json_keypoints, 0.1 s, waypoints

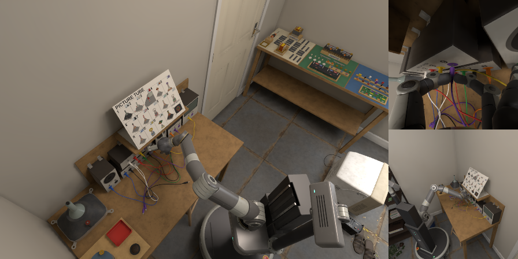R 670 -453 131, 84 -4 -54, -49 -49 -72, 4, tips 0 -17 158, 30 126 156, 0 10 161, -30 126 155. Camera 513 343 1460, -10 -58 -81, -100 7 7
{"arm": {"points": [568.7, -448.0, 195.9, 675.4, -447.4, 139.6, 663.7, -459.2, 122.5], "thumb": [0.0, -16.8, 157.9], "index": [30.3, 125.7, 155.9], "middle": [0.0, 10.3, 160.6], "ring": [-30.3, 126.4, 155.1]}}

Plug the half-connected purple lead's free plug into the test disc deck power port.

{"arm": {"points": [572.2, -450.5, 196.1, 678.0, -450.9, 138.4, 667.8, -461.0, 123.5], "thumb": [0.0, 5.6, 143.0], "index": [30.3, 125.9, 155.6], "middle": [0.0, -23.7, 131.5], "ring": [-30.3, 126.0, 154.5]}}
